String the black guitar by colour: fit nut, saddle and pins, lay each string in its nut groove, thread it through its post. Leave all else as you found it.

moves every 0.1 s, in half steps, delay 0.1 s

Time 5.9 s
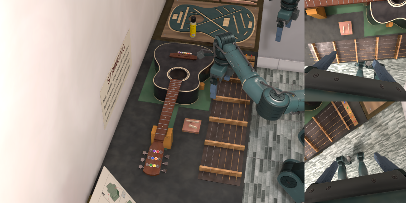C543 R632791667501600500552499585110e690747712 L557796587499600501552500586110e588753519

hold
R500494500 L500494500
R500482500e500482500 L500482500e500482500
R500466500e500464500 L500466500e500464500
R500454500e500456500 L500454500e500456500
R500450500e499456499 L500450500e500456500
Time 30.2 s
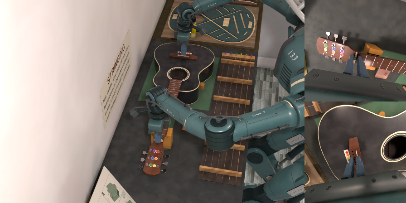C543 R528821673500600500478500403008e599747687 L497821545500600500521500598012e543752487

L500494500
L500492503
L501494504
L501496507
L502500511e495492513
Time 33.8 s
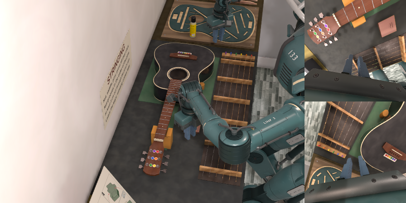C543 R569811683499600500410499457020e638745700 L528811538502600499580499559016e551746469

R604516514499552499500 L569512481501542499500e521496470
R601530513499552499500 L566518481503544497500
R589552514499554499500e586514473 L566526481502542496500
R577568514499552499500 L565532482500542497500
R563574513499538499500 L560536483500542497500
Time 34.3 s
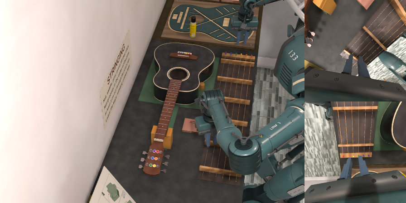C543 R596819686499600500400499506020e667748696 L546816533503600499597497523016e557747461

R553570511499524499500 L557540483501542499500
R536552507500512500500 L556544484503542497500
R522530507 L556544484503540497500
R511514503 L555544483501530499500
L552540485499520499500
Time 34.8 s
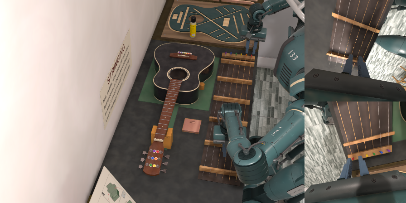C543 R607833689500600500403500522020e675748692 L562828528504600499599496484016e562752456

L540530488499510499500
L526520493
L513510496
hold
hold
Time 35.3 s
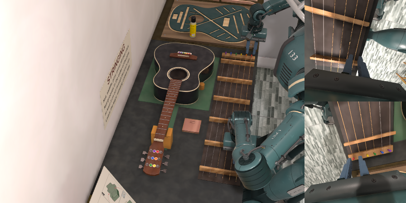C543 R607833689500600500402500522020e675748692 L570834526505600498597495477016e564756455

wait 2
R507510499500500500495 L500506497e500498500
R513520496 L500512497500498500500e499498501
R510522499e499506499 L500516497
R503520500 L500518500501500499496
R500514500 L500514500
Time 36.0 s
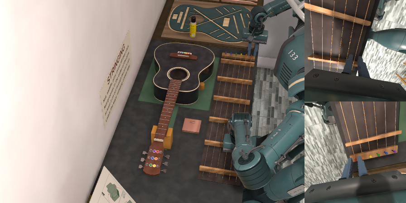C543 R609836688500600500403500522015e676748692 L570836526505600498598495478016e563756455

R501510499 L500508500
hold
hold
R499500501500500500485 L500500500500500500488
hold
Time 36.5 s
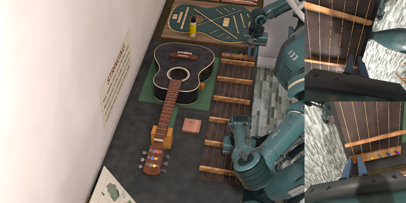C543 R609839688500600500402500522015e675748692 L570838526505600499597495478012e563757455

hold
hold
hold
hold
R500488500 L500488500
R499476499 L500476500
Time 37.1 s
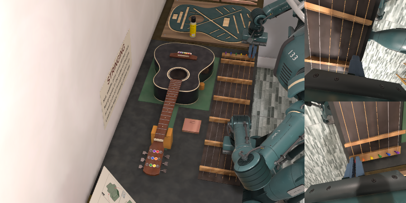C543 R609839688500600500402500522005e674748693 L570838526505600499597494478000e563757455

R492466497 L492464497
R479460495 L482458495
R459452491 L462448491
R440446487 L447440486
R426438484 L436434483
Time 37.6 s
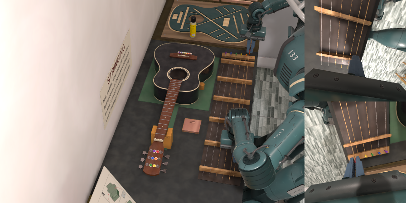C543 R604829687499600500402500522005e674748693 L565828525505600499597495478000e566752452

R420436481 L430430480
R416438479 L426432478
R413444479 L422438476499500501500e506470497
R406458480 L418450475497498503500
R402472478e395480506 L416464476496498504500
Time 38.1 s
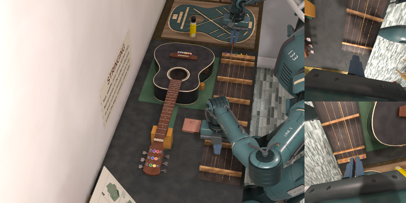C543 R582813682500600500403500522005e654747699 L546809519505600499597495478000e569744449

R398486477e391478499 L412478477496498504500
R396496475e389480490 L409488474496498504500
R395502477500502500500 L409492474494496505500
R398502477 L412492475495496507500
R405504478 L419496476495498507500
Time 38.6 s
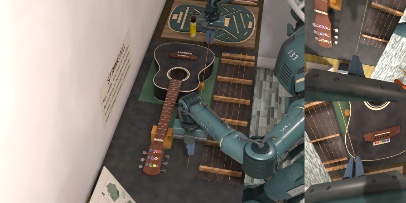C543 R554809676500600500403500523005e624742698 L522803512502600495598497481000e565741453

R415506480501500501500 L427500480494498505500
R438516486 L447510486
R462528491 L466522493
R483530496 L485528498500500503500
R496526501 L496526501
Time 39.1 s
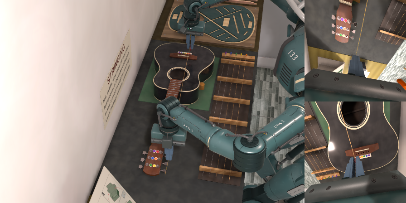C543 R534813671500600500403500523005e605743691 L505804507499600492598499483000e559742459

R501516501 L501516501
hold
hold
R500500500
hold
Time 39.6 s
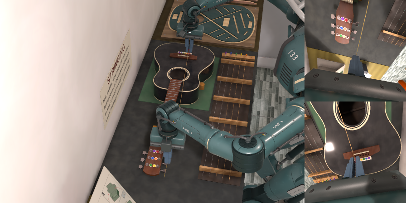C543 R534817671500600500403500523005e604745690 L505808508498600492598500482000e559743459

L500500500
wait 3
L500502500
R499502499
R499504499 L499502499
R500508500 L499502499
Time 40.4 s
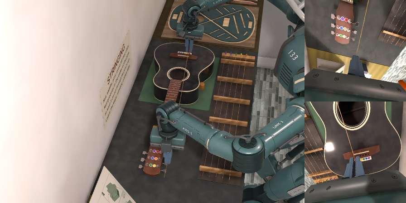C543 R533817671500600500403500523005e604745690 L505808508498600492598500482000e559743459

R500512500
R500512500
R499510501
R499510501
R500512500
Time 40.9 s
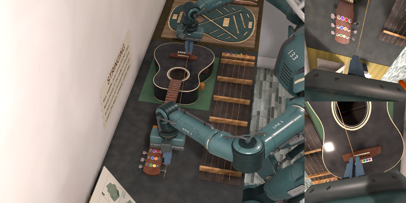C543 R533819671500600500403500523005e603746690 L504809507498600492598500482000e559743459

R500512500
R500516500
R500520500
R499522501
R500514500
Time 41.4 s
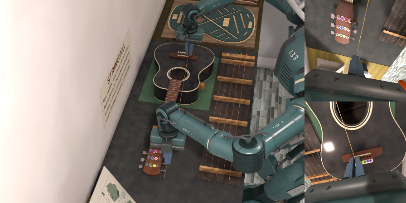C543 R534822671500600500403500523005e603747690 L505809507498600492598500482000e559743459

hold
hold
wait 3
R497514500
hold
hold
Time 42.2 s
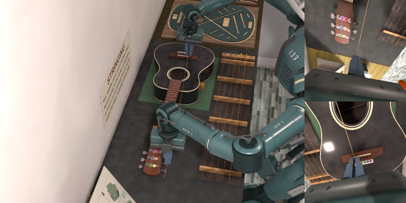C543 R534822671500600501403500523005e603747690 L505809507498600492598501482000e559743459

L497502503
hold
R500506500
R500502500499500501510e501494501
R499502499499500501508 L500500500
R499500499
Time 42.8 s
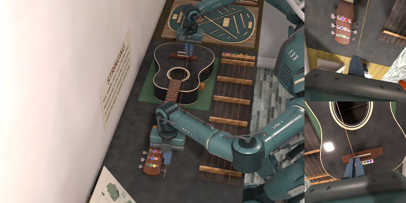C543 R534822671500600500403500523010e603746690 L504809508498600492598500482000e559743459

hold
R500496500
R500482500
R503470500
R504476499
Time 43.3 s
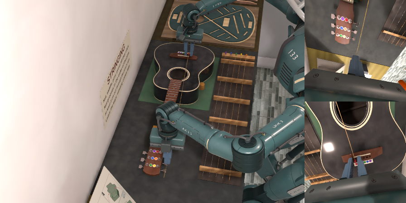C543 R533821671500600500403500523013e603746690 L504809508498600492598500482000e559743459

R507490499
R511500498
R513504496
R509510498
R503516500
